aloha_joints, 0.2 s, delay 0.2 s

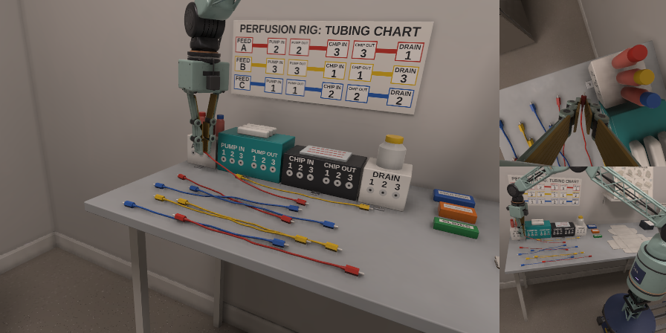R joints 31 61 63 0 55 -5, 896 -516 85, 1 -1 -100, -43 -90 0, 11. Torso joints 164. Base. Camera 358 259 343, 42 -85 -32, -89 -46 6
[0.538, 1.064, 1.102, 0.000, 0.962, -0.095, 0.06, 0.164, 0.000, 0.000, 0.000]

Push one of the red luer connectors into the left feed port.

[0.516, 1.115, 0.965, 0.001, 1.061, 0.572, 0.04, 0.164, 0.000, 0.000, 0.000]
